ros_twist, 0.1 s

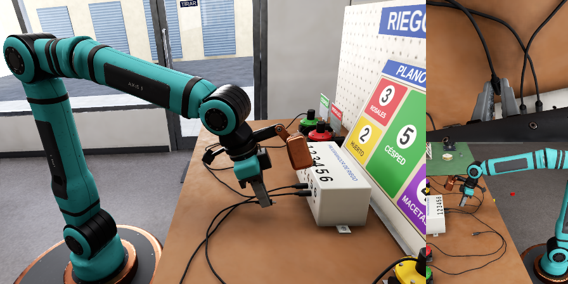R 627 -258 52, 33 -5 -94, 15 99 -1, 12. Camera 531 -771 425, -1 92 -40, 100 -2 -8

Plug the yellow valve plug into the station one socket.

twist: {linear: {x: 0.110, y: 0.186, z: 0.014}, angular: {x: 0.00, y: -0.03, z: 0.12}}
gripper: {position: 0.000}
